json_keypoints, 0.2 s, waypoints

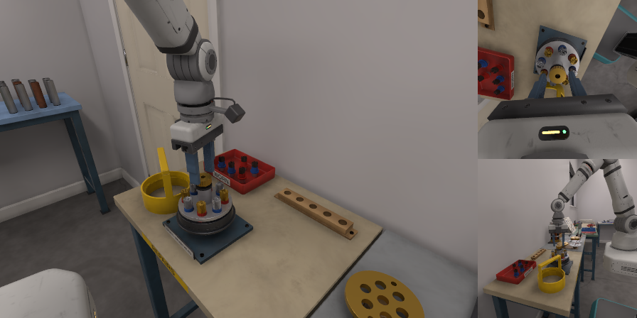R 420 257 953, 0 0 -100, -86 -51 0, 44. Base. Camera 227 -193 1243, 47 74 -47, 84 -54 -1
{"arm": {"points": [420.0, 256.8, 1073.3, 448.0, 272.9, 953.3, 392.6, 240.4, 953.3]}, "base": [0.0, 0.0, 0.000]}

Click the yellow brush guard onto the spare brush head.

{"arm": {"points": [414.5, 278.2, 1098.6, 443.7, 292.0, 978.7, 385.7, 264.2, 978.6]}, "base": [0.5, 0.0, 0.000]}
